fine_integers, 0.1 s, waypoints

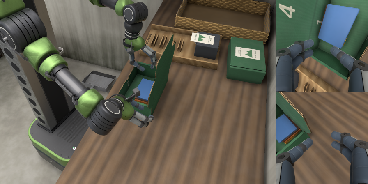R 654 -128 967, 38 61 -70, 86 -51 1, 39, tips 0 -29 145, 12 28 147, -12 28 146. L 522 112 943, 57 0 -82, -78 -33 -53, 36, tips 0 27 145, 12 -26 146, -12 -26 146. Base. Camera 933 -601 1687, -36 56 -74, 84 54 0
65412,-12843,96750,-22486,-12895,-9628,3937,0,-2874,14528,1151,2759,14668,-1152,2787,14636,52220,11195,94301,-22142,15647,-6909,3552,0,2688,14510,1151,-2560,14649,-1152,-2589,14614,0,0,0

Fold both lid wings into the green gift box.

65442,-12804,96685,-22514,-12980,-9642,4003,0,-2873,14523,1151,2800,14664,-1152,2756,14628,53397,17066,94504,-24860,14115,-8680,3743,0,2694,14507,1151,-2717,14649,-1151,-2591,14619,-4,-14,-3
